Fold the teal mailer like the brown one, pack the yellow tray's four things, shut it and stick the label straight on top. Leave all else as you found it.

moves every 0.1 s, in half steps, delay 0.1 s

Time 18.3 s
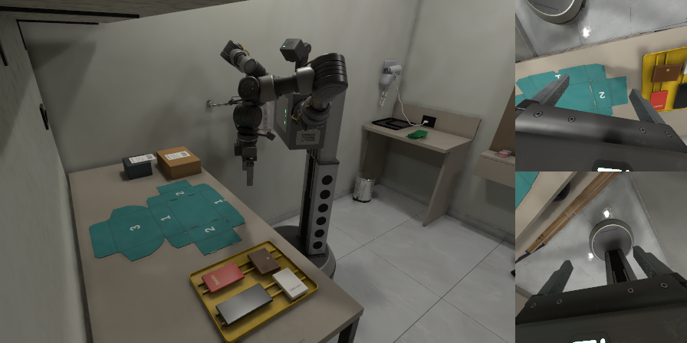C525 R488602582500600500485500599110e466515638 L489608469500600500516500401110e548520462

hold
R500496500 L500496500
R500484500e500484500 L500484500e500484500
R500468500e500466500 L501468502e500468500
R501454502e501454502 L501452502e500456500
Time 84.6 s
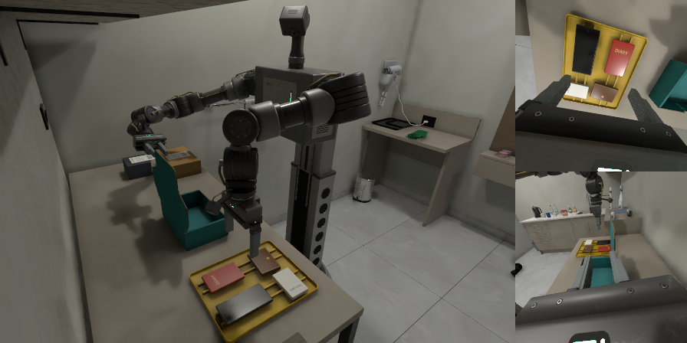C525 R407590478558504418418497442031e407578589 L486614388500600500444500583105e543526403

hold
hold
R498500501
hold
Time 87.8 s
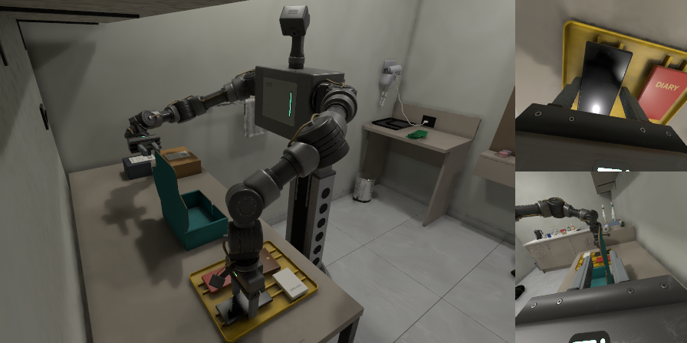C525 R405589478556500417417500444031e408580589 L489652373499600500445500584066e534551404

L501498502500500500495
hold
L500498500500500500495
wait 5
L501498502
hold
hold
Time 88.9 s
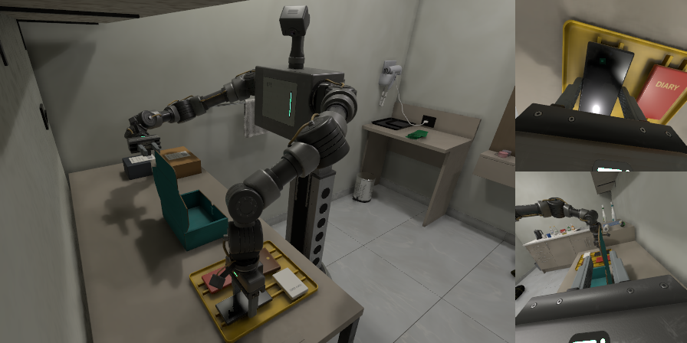C525 R405589478556500417417500444031e408580589 L489652374499600500445499584066e534551404

hold
L500486500
L500470503
L498438510500502500500
L495416525500508500500
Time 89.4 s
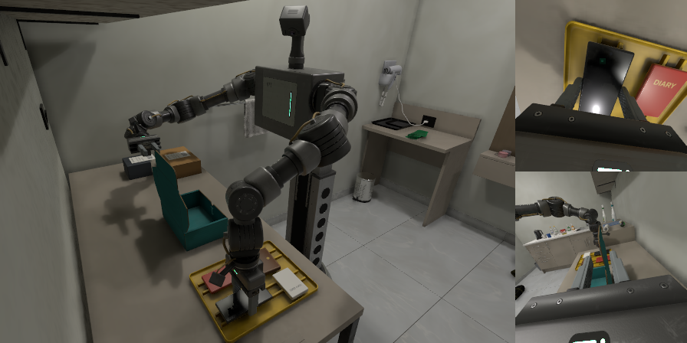C525 R405589477556500417417500444031e408580589 L489649374500600500445500584066e535549404

L486426561500524500500
L478456596502536499500
L472474614502544499500
L470478618500546500500
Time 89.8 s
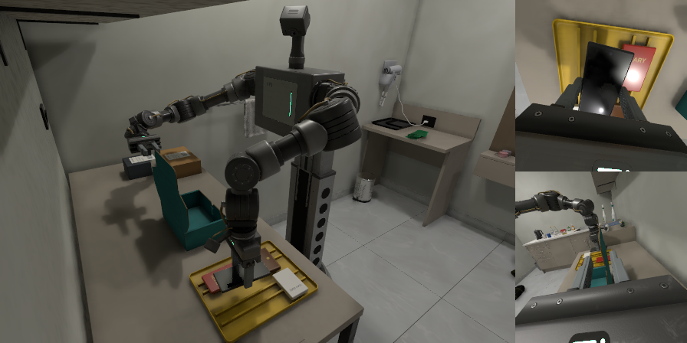C525 R406589478556500417417500444031e408580589 L486635385499600500459500591066e539539402

R500500500 L469480619500546500500
L470480618502544499500
L467480618502544499500
L462482614500546500500
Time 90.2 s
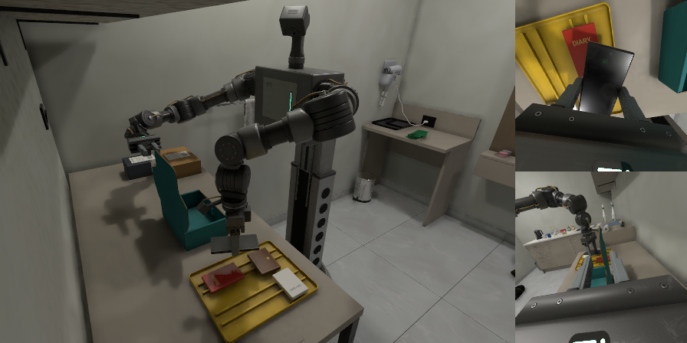C525 R406589478556500417417500444031e408580589 L480631410500600500490500600066e535535404

L455488609500548500500
L447490609503552500500
L440494604503556500500
L432498600500560500500
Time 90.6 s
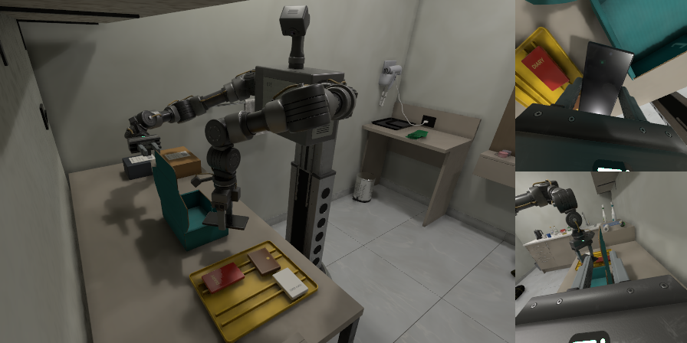C525 R406589478556500417417500444031e408580589 L471628433500600500525500597066e522533411

L427502597500562500500e408492571
L421504593500562500500
L417504592500562503500
L425504585500558503500
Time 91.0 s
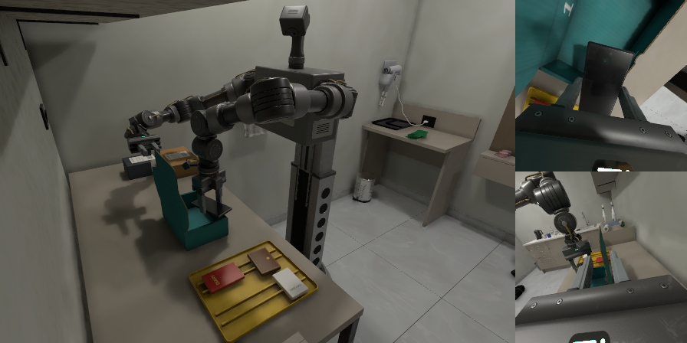C525 R406589478556500417417500444031e408580589 L456629454501600500565499576066e503532425

L452502555501538502500
L483500520500514500500
L500498500
hold
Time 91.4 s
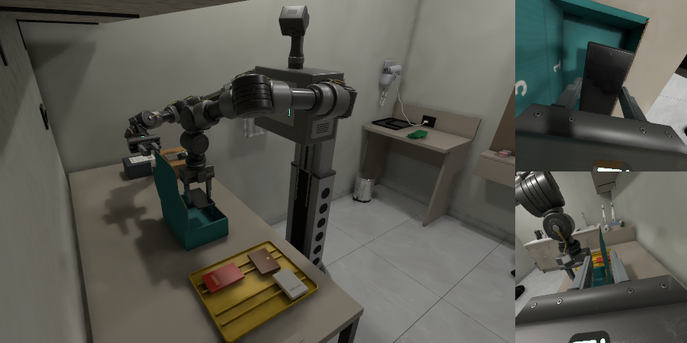C525 R405589478556500417417500444031e408580589 L445630466500600500583500555066e492532437

hold
hold
L486528493
L474558485500498500500
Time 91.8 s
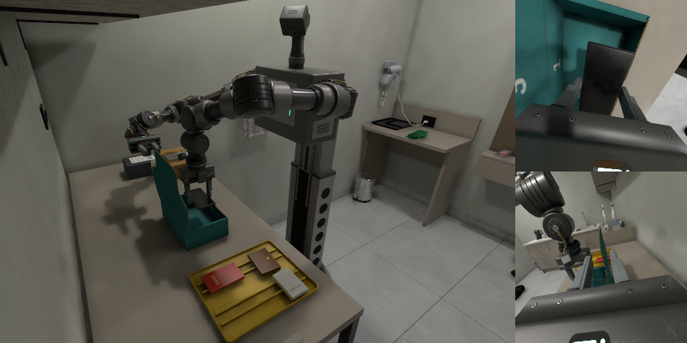C525 R406589478556500417417500444031e408580589 L446629465500600500583500555066e493532437

L476574484
L484570490
L493568495
L497564500
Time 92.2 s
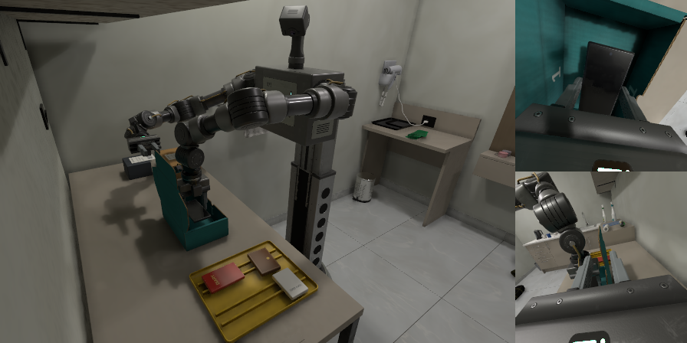C525 R405589477556500417417500444031e408580589 L441643463500600500583499556066e489542440

L500546500
L500526500500498500515
L500512500
hold
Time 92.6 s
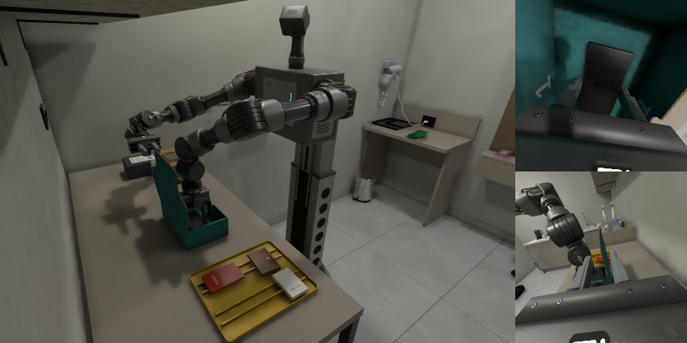C525 R405589478556500417417500444031e408580589 L441654463500600500582499557066e488551442

hold
hold
hold
L502496499
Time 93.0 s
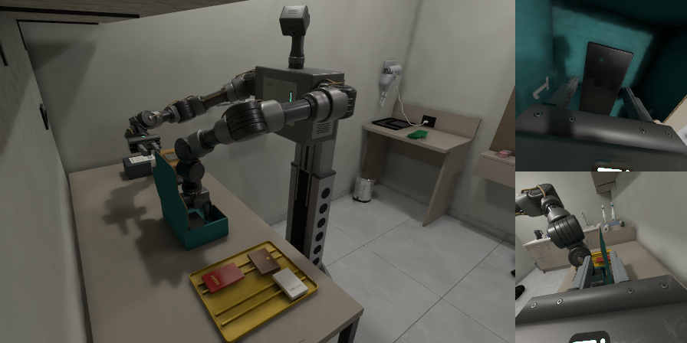C525 R406589478556500417417500444031e408580589 L441654463500600500582500557081e488551442

L502474499
L500448500
L505416503
L517396502500498500524
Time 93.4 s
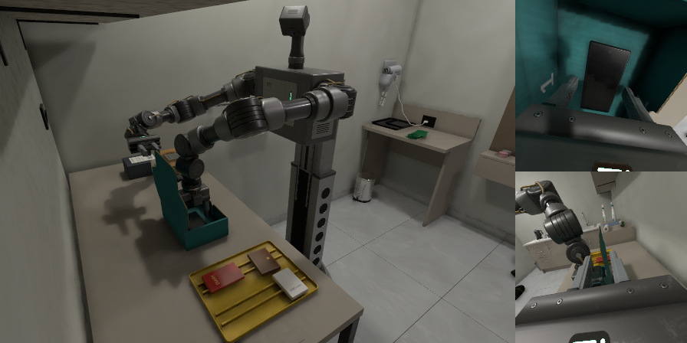C525 R405589478556500417417500444031e408580589 L441648462500600500582500557081e489547441

L534398485500480500500
L553414464500458500500e552438444
L571430444500440500500
L580438434502430499500
